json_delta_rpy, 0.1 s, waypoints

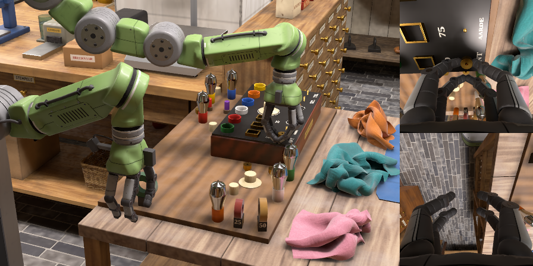R 503 -180 152, 0 0 -100, 0 100 0, 40, tips 18 -28 146, 18 28 146, -18 28 146, -18 -28 146. L 659 344 103, 0 -7 -100, 100 -3 1, 16, tips 18 16 146, 18 -16 146, -18 -6 146, -18 4 146. Base. Camera 1036 -1121 821, -34 84 -43, 93 38 0

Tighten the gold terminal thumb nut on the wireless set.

{"right": {"position": {"x": 0.1, "y": 0.5, "z": 0.1}, "rotation": {"roll": 0.0, "pitch": -0.1, "yaw": 0.0}, "grip": 0.32, "thumb": {"thumb_x": 0.0, "thumb_y": -0.2, "thumb_z": 0.1}, "index": {"index_x": 0.0, "index_y": 0.3, "index_z": 0.1}, "middle": {"middle_x": 0.0, "middle_y": 0.3, "middle_z": 0.2}, "ring": {"ring_x": 0.0, "ring_y": -0.3, "ring_z": 0.2}}, "left": {"position": {"x": -1.1, "y": -0.1, "z": 0.1}, "rotation": {"roll": 0.0, "pitch": 0.1, "yaw": -7.0}, "grip": 0.01, "thumb": {"thumb_x": 0.4, "thumb_y": -12.6, "thumb_z": -5.3}, "index": {"index_x": -1.0, "index_y": 21.0, "index_z": -9.0}, "middle": {"middle_x": 0.0, "middle_y": 18.7, "middle_z": -9.9}, "ring": {"ring_x": 0.0, "ring_y": -20.0, "ring_z": -11.3}}, "base": {"forward": 0.4, "left": -0.4, "turn_left": 0.0}}
